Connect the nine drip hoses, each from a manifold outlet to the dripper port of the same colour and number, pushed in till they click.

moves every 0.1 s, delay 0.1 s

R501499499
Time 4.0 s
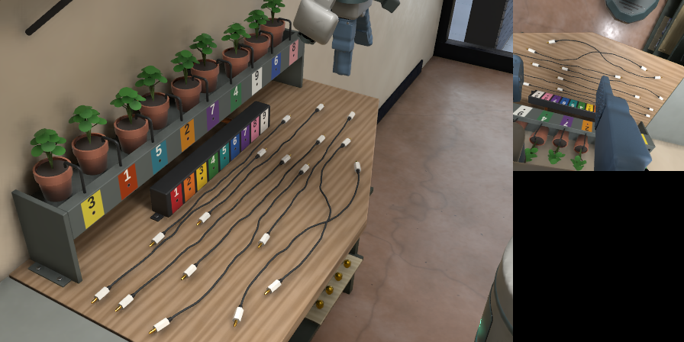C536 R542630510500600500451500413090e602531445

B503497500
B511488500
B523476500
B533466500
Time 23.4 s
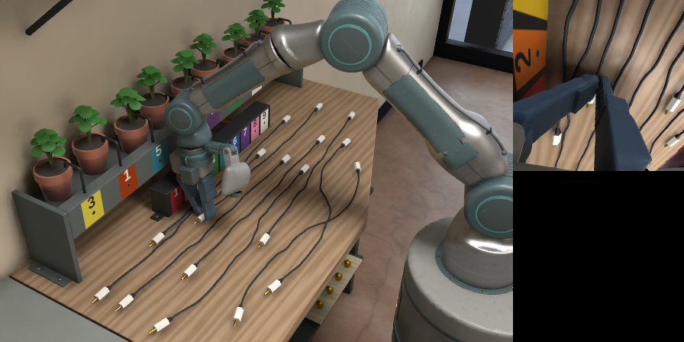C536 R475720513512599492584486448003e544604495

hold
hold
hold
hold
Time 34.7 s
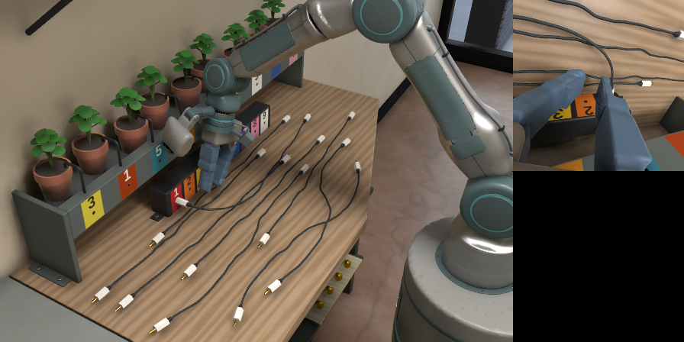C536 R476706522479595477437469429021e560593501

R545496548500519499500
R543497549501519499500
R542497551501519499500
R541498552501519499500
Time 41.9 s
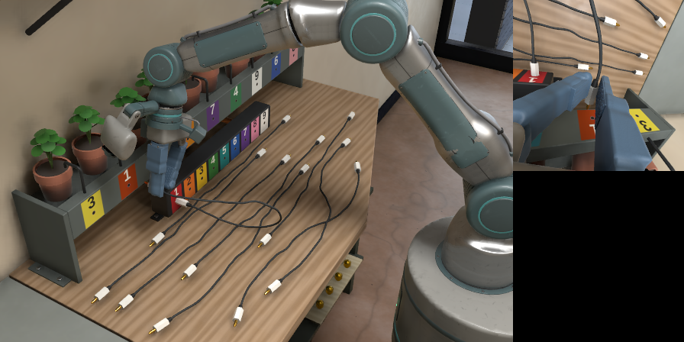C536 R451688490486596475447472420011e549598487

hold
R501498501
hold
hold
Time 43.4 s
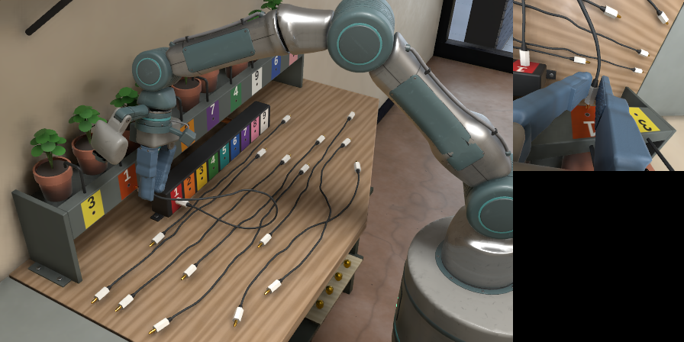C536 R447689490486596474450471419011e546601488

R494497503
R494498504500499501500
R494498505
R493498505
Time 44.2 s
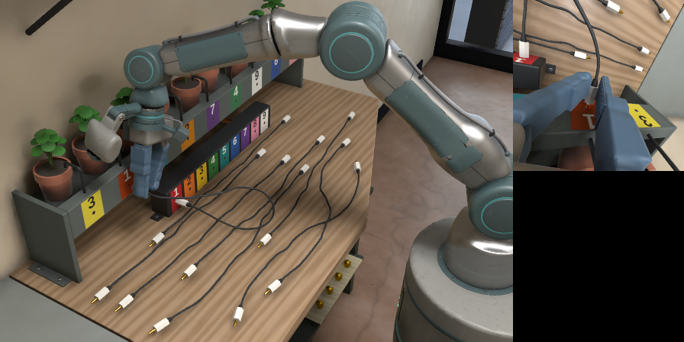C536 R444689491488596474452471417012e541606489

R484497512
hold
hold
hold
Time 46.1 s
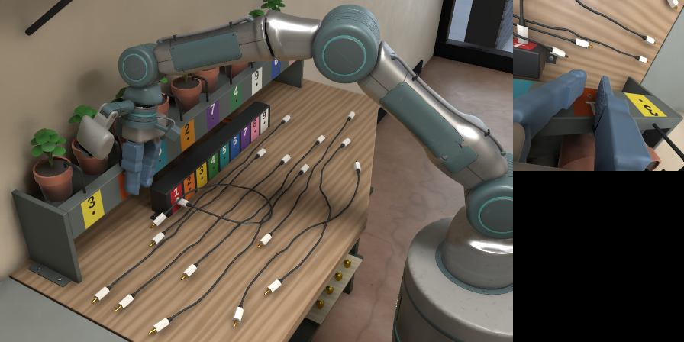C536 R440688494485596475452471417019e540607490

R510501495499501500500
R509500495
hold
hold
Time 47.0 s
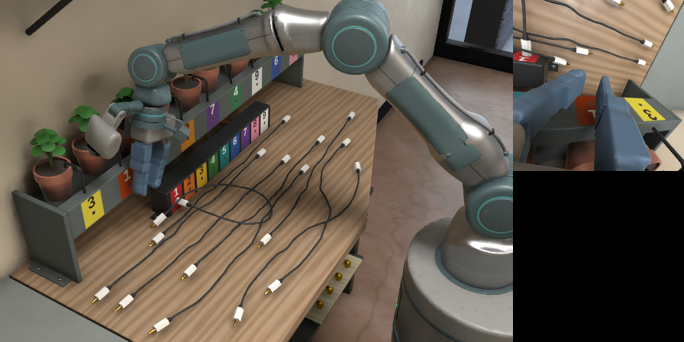C536 R445687494483595475447470421020e546601490

R540499546498522502500
R540502550498521502500
R539505552499521502500
R538505553499520502500
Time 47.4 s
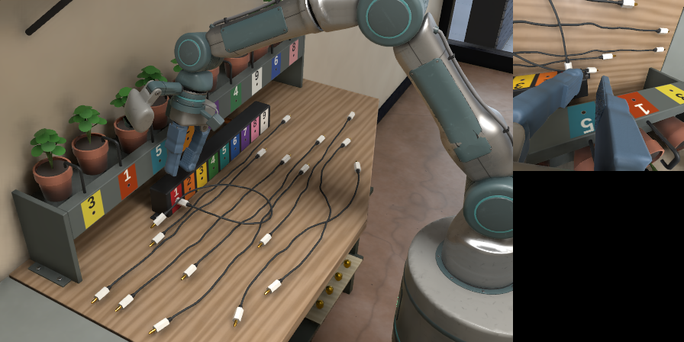C536 R458687508475594478429466438024e560591494

R538506552499519502500
R537507553499518501500
R537508553500518501500
R536507553500518502500
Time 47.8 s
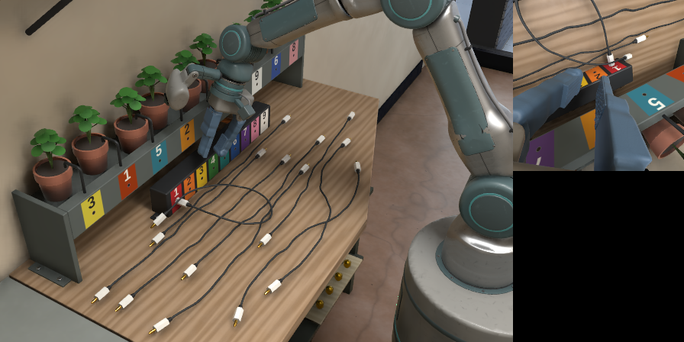C536 R475690532465592484415462463024e570587500

R536508553501518502500
R536509554501518502500
R535509554501518501500
R535509554500518502500
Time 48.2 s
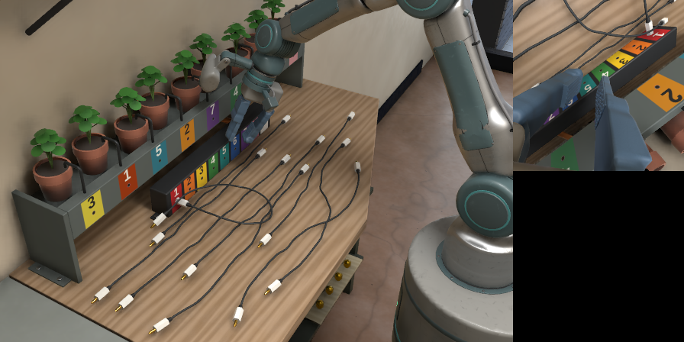C536 R489694554460591493410459485024e577585506

R535510553500518502500
R535510554501519502500
R534510554501519501500
R534510554502519502500
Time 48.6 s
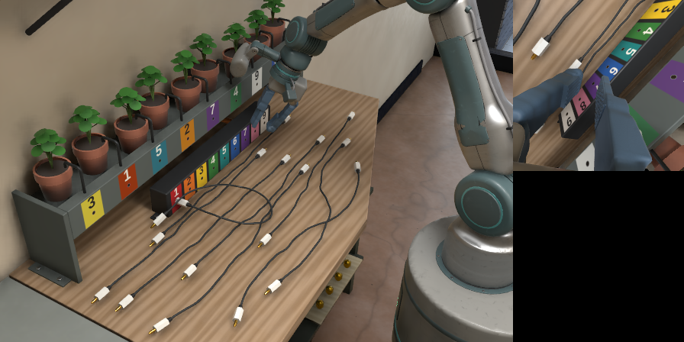C536 R503698576456590503411456508024e582587513

R534512554502520502500
R533513553502521502500
R530514552502522502500
R526515548502522502500
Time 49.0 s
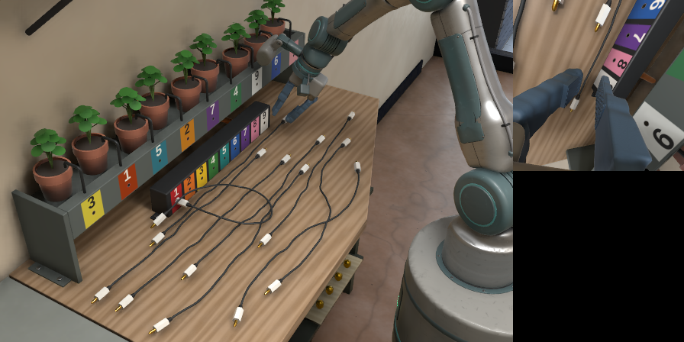C536 R515702595456589514416454529024e585590522

R518514537502518502500
R509512524502513501500
R502506510
R500501502
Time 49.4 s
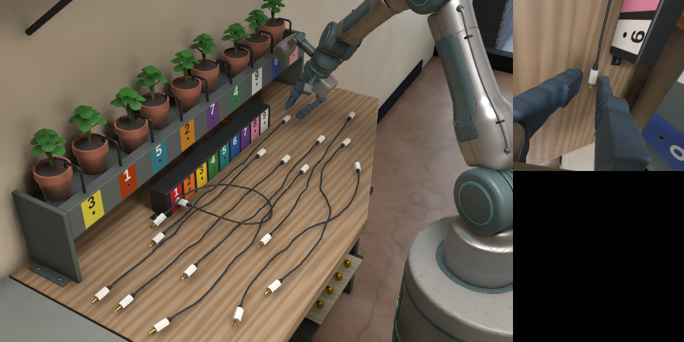C536 R524709614459587528429451551024e586594529

hold
R500499499
hold
R498501499500499500476
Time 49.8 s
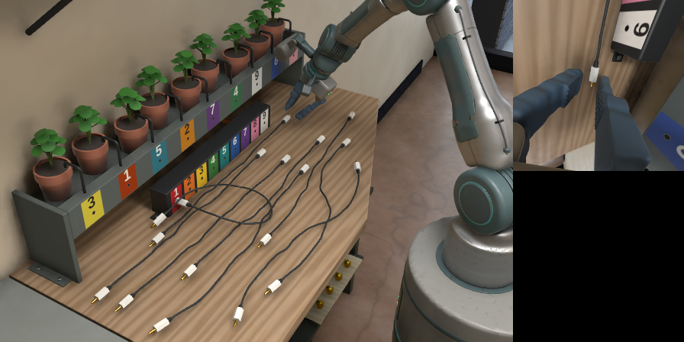C536 R524710615460587529430450551024e585595530

R496506500500496500500
R494510500500494500500
R494512501500493500500
R494510501500494501500
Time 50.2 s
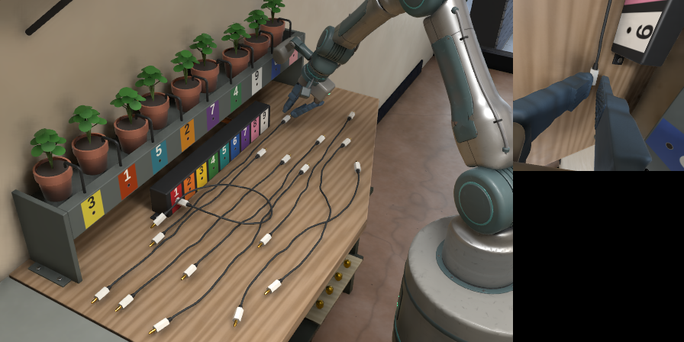C536 R523713615459587527428450548000e584597532

R495510501
R497508501500499500500
R498507500
R503505496
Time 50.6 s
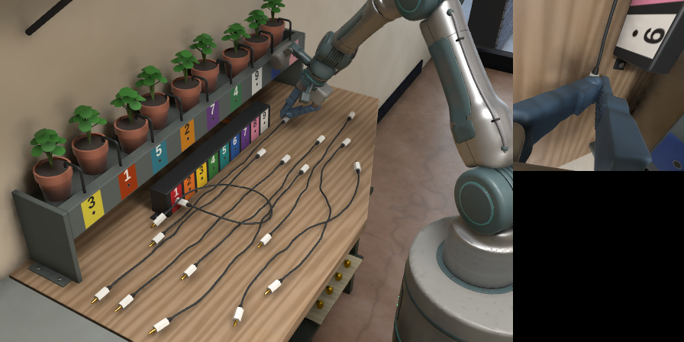C536 R521716616456586526426448544000e583599535

R510503492
R517500488
R521499487
R516497489500500499510
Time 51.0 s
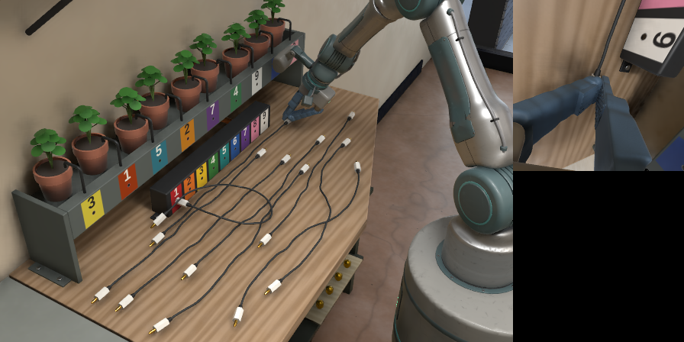C536 R523718615456586526426449544000e584598534

R507494494500500499509
R501492497498502498524
R499490496496507496500
R500490494496510494500
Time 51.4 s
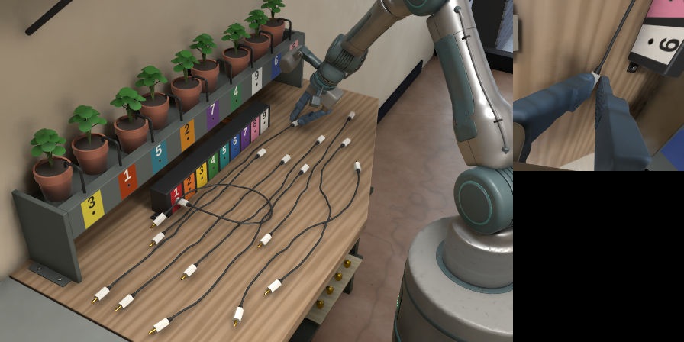C536 R528716612458587525426451545008e586596532

R500490493496511493500
R501491493495512493500
R500491493495512493500
R500493494496510495500
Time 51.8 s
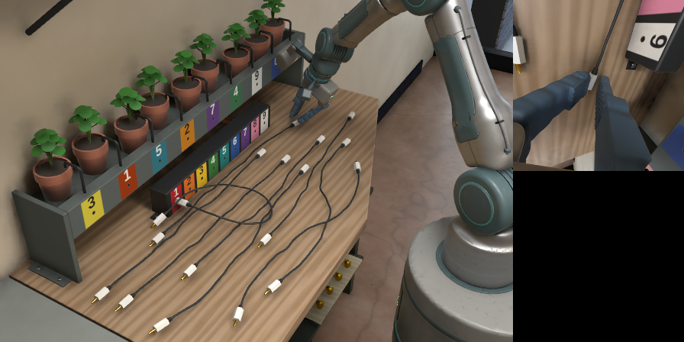C536 R528713610469592525429460559023e584594529

hold
hold
R501498499
R501498499
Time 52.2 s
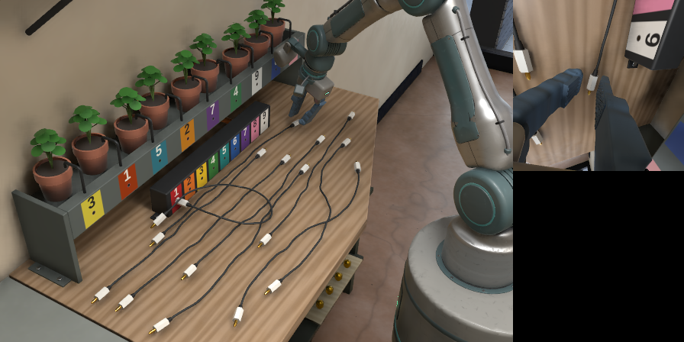C536 R528711608476594524433466566024e583594527

hold
hold
R500499498
R500499497
hold
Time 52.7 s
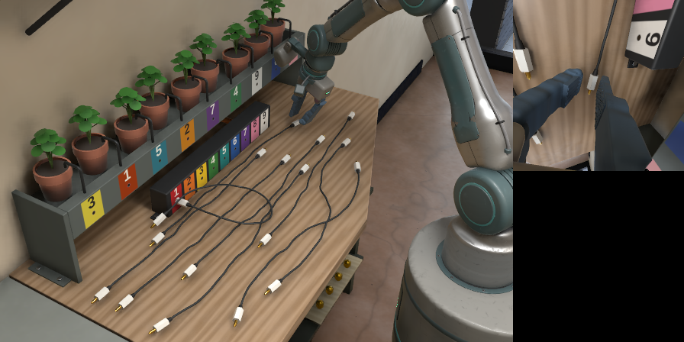C536 R528711608475594524433466566024e583594527

R500498498
hold
hold
R497506501502501502494
R495514503504501503500
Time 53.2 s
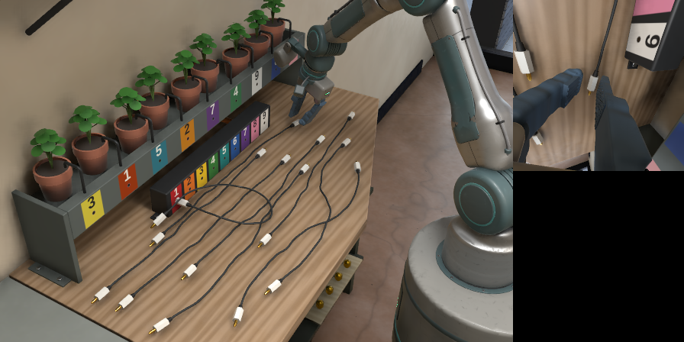C536 R528711608475594524433465566024e583594527

R495517504
R496513503
R497509502501500501500
R497506501
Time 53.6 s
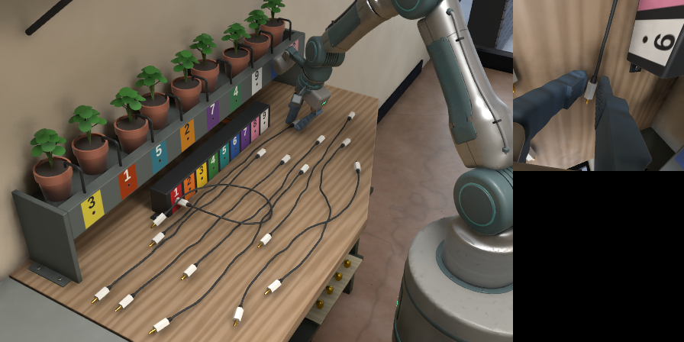C536 R525718610473592527435462565018e581597530

R498504501
R499503500
hold
R500502500500500500500
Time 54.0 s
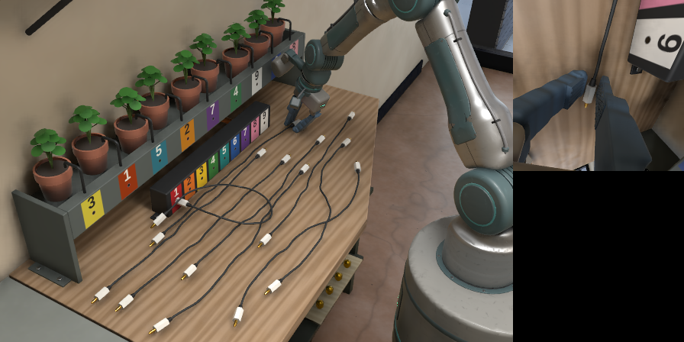C536 R525719610473592528435461565018e580598531

R500502500500500500482
hold
hold
R500500499
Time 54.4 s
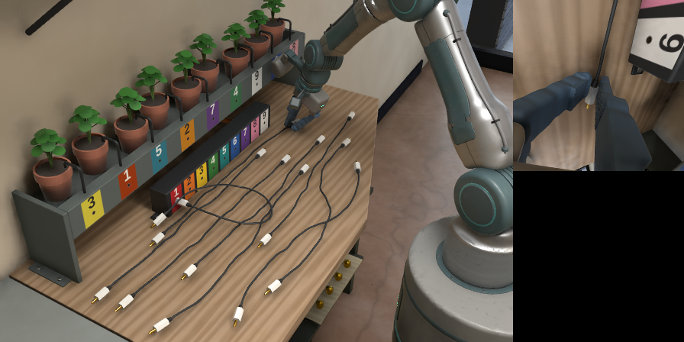C536 R525720610473592527435462565011e580598531

hold
hold
R504491497499497500500
R508481494499493499500
R515471494497486497500
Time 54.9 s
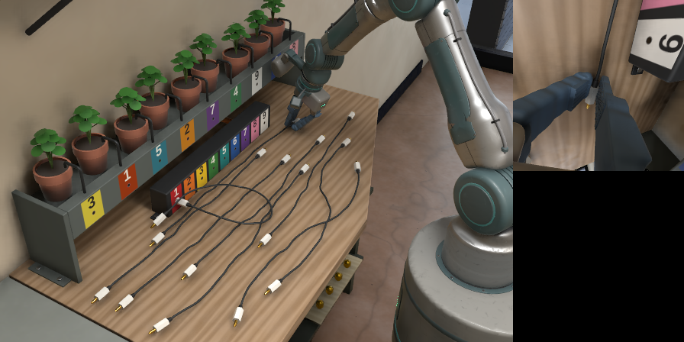C536 R525718610472592526433462564011e580598531

R519468495496479494500
R522469500495474493500
R522472503495473492500
R521475506495473492500
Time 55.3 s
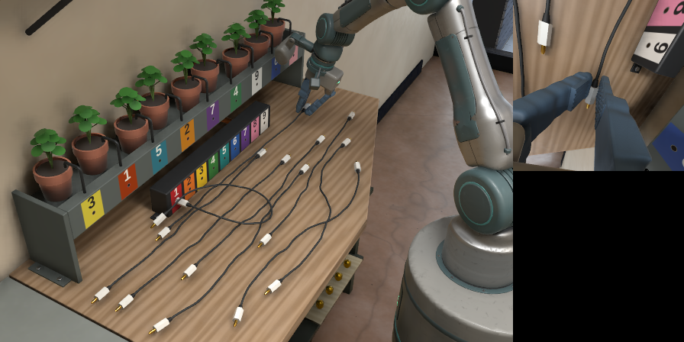C536 R533707609474596513414471543011e586594529

R520478509497472491500
R519480512498472491500
R518481514499472490500
R515482516500473490500
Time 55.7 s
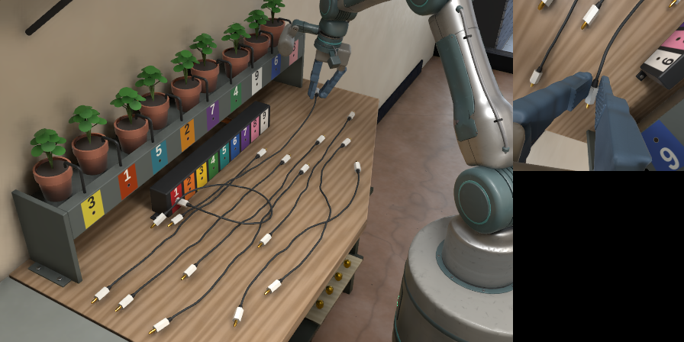C536 R541698614484599501402483508011e588596533

R513483517501472491500
R511485518501472491500
R510485520502473491500
R506486522504473491500
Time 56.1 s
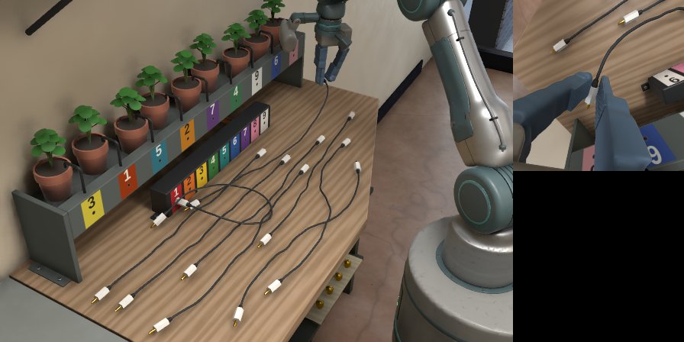C536 R546692621497600498405496469011e586601538

R503487524505473492500
R498489525505472492500
R495492526506472493500
R490495526506473493500
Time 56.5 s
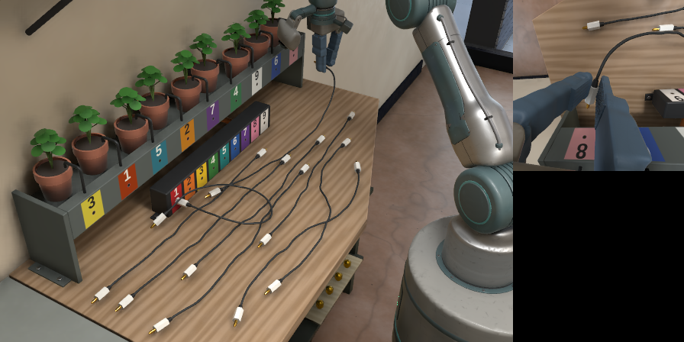C536 R547688630507600504421508439011e582607543

R486498526507476495500
R483503522506482496500
R484505515504489498500
R490503507502495499500
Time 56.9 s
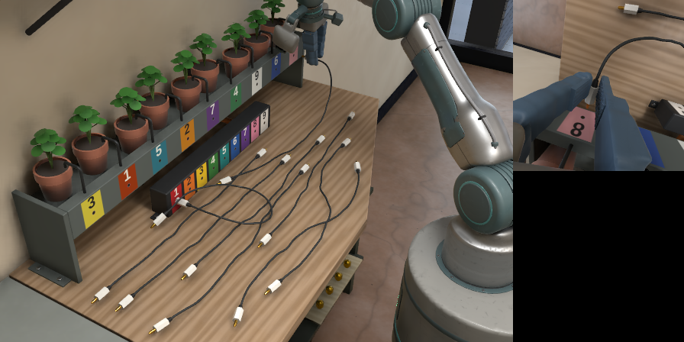C536 R541688641512598516448520417011e577614547

R496500502501498500500
hold
hold
R500499500
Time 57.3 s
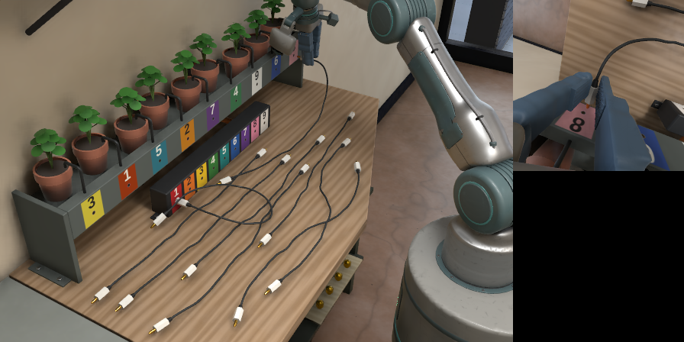C536 R539689643512598517450521416011e575617548

R500499503
R499499503
R497499502
R495499501
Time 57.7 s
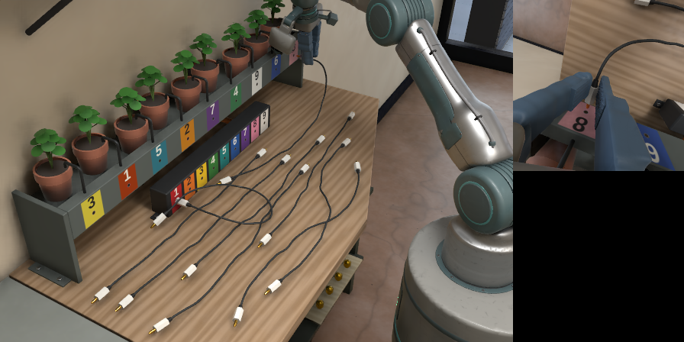C536 R538689644512598517450521416011e575619549

R494499502
R494498503
R494498502
R496499501
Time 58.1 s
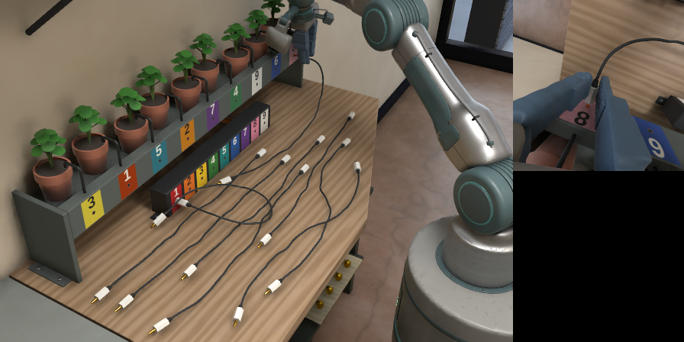C536 R536689646512598517450521416011e573622551

hold
R498498500501499501500
hold
hold
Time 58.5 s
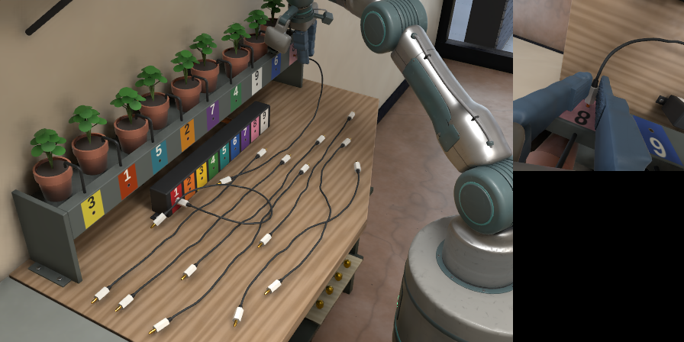C536 R536689646512598517450521416011e573624552

R498498499
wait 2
R493498502
R489498505501499501500
R486498507501499502500
